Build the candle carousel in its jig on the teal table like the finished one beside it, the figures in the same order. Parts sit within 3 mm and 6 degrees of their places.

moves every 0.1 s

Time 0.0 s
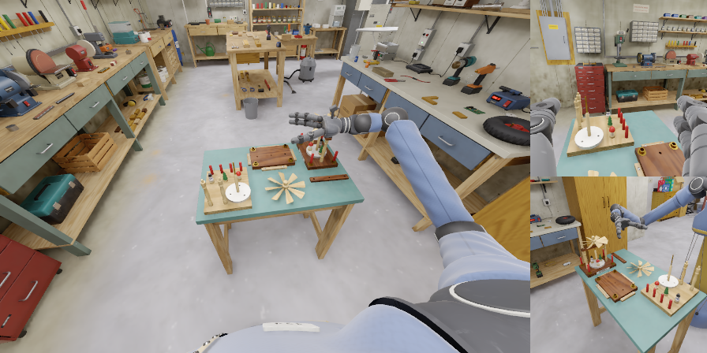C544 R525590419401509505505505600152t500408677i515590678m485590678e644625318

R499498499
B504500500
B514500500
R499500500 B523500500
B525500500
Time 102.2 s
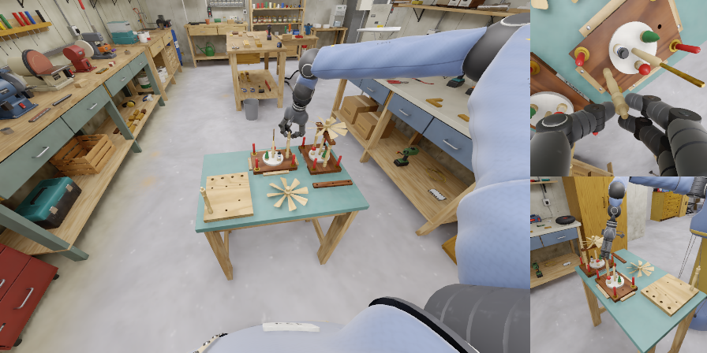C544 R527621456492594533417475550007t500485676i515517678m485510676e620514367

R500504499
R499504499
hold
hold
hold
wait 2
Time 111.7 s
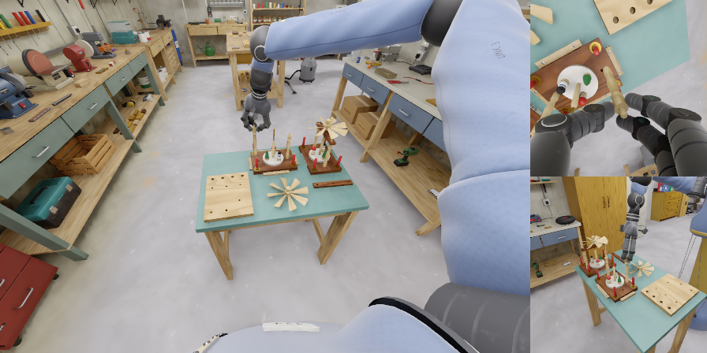C544 R484606447486594530408476532006t500484675i515517678m485507676e590498375

R510528517e503520506
R504521506e501516505
R499513500e499511504
R499507498e500506502
R499503498e500506502
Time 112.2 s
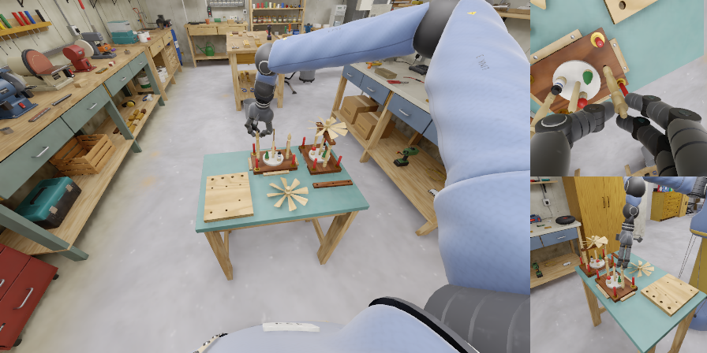C544 R486616451486594531408476532006t500484675i515517678m485507676e591504377

R499501499e501505501
hold
hold
hold
hold
hold
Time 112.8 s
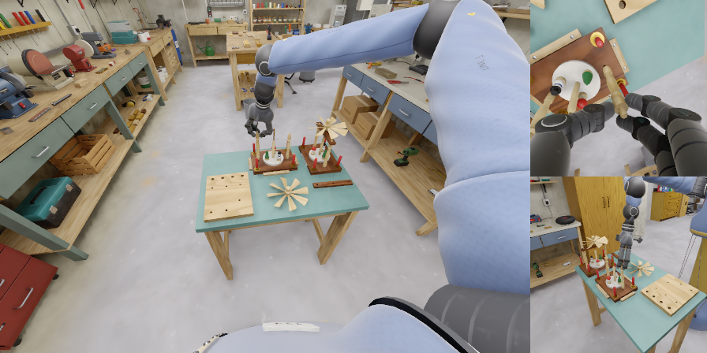C544 R486616451486594531409476532006t500484675i515517678m485507676e591505377

R499501499
R500503499
R500504499
R500504499
R499504499
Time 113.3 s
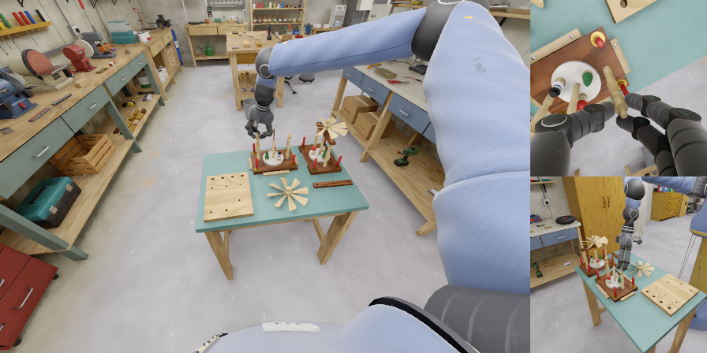C544 R487618451486594531409476532006t500484675i515517678m485507676e591506377

R499504498
R499504497501500500500
R500504497i500491497
R500504498501500501500
R500504498
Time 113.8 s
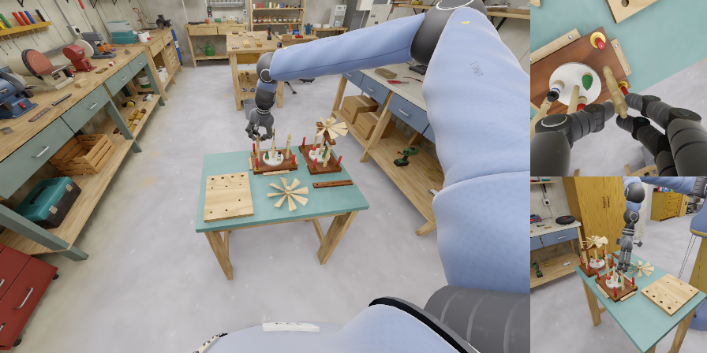C544 R487621450486594532409475532005t500484675i515517678m485507676e592508377

R499504498
hold
hold
hold
Rt500502500i500495499
Rt500499500i500499500
